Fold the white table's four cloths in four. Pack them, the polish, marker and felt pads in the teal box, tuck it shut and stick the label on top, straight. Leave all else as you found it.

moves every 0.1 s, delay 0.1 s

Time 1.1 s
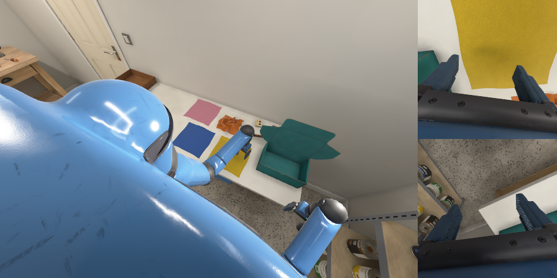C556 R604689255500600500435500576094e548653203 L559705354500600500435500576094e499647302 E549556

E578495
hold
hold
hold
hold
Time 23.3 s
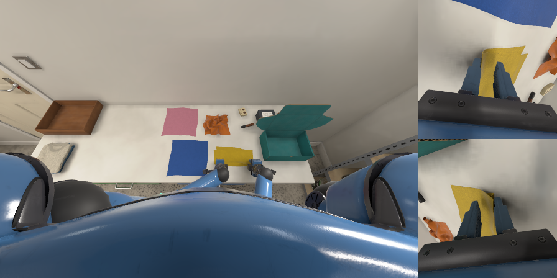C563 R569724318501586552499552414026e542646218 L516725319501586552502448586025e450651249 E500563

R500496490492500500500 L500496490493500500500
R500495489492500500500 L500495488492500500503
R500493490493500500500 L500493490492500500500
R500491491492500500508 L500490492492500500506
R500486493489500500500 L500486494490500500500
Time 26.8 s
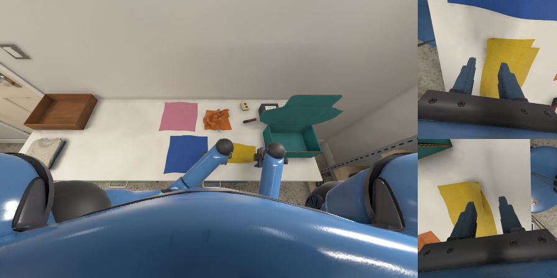C563 R567692310500599512488512401040e548649227 L517692316502599511512489599040e458650258 E500563

R490502498496517504500 L509501522495517499500
R490501498496517503500 L509501520495517499500
R490501498496516503500 L509501517495517499500
R490502498497516504500 L509501515496517499500
R490502500498516503500 L509501514497516499500
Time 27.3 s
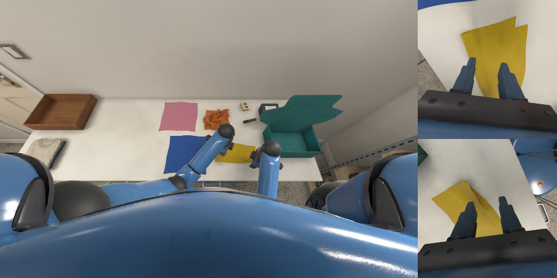C563 R562693308496600505456503410040e549650228 L522693328505600499544498590040e466646270 E500563

R490501501500515502500 L510501514498515499500
R490501502501514501500 L510501513499514498500
R490502503502514501500 L510501512499514498500
R489502504502514502500 L510502512499514499500
R489502504501514502500 L510502511499514499500
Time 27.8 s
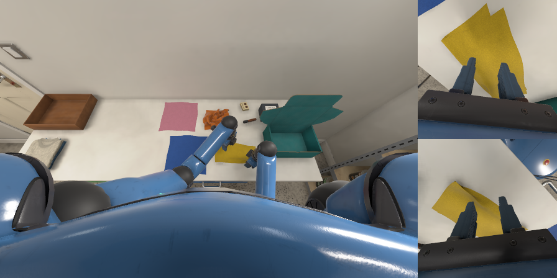C563 R556694309494600507432501427040e550649227 L528694335506600493568501574040e472641278 E500563

R490502505501514501500 L510502509499514498500
R490502505501514501500 L510502508499514498500
R490503505502515502500 L509502506499514499500
R490503505502515502500 L509503503499515499500
R490505505501515501500 L510505501498515499500
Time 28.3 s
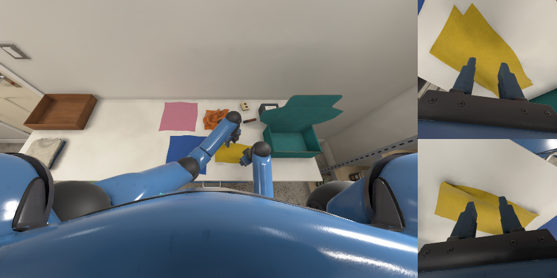C563 R550695312494599511414500448040e552649226 L533695340506599489585501552040e478635285 E500563

R489507507501515501500 L510506500498515499500
R489509509502516501500 L510508500499516499500
R489511509502517500500 L510511500499517500500
R489512508502516500500 L510513499498516500500
R491513507502516501500 L509513499498516499500
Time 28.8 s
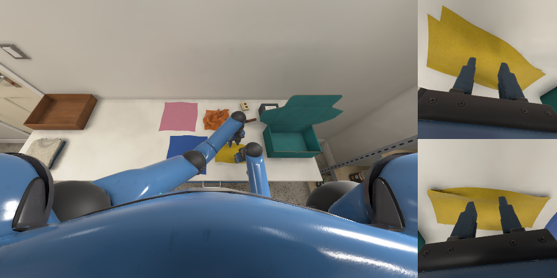C563 R544700317497599516402501479040e555650228 L539700340502599484598501521040e486627292 E500563

R494512506502516501500 L506512500499516499500
R496511504502515500500 L504511500499515499500
R498510502501510500500 L502510500499509500500
R499510500 L500509500500503500500e505494505
R500509500 L500509500
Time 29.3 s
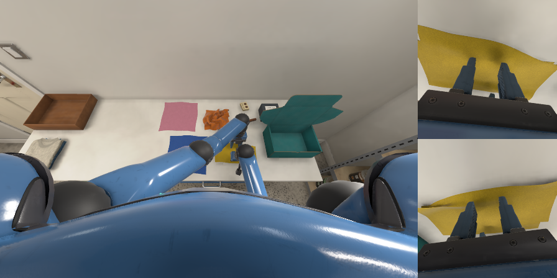C563 R541706319501598519400500503040e556650229 L542706340499598481600501498040e492620297 E500563

R500507499 L500508500
R500504499 L500504500
L500501500
hold
hold
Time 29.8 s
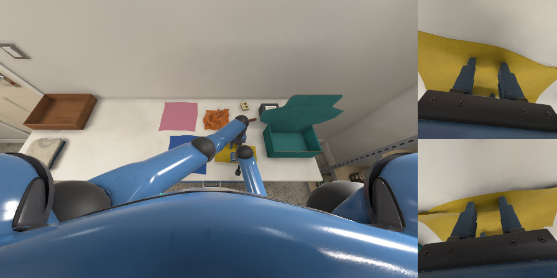C563 R541709319501598519400500503040e556650229 L542709340499598481600500497040e493617298 E500563

R500501501 L500502500
R500503501 L500503500
R501504501 L501504501
R501504500 L501504501e510479511
Le506487507
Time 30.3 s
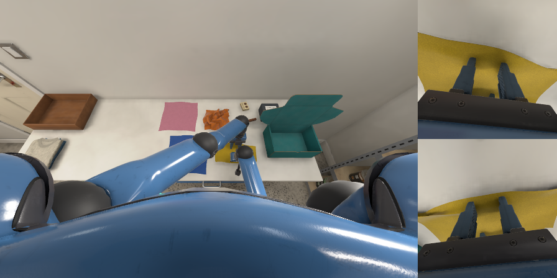C563 R542710319501598519400500503040e556650230 L542710341499598481600500497040e495613301 E500563

hold
hold
R500503500499500500495 L499503499500500500494
hold
hold
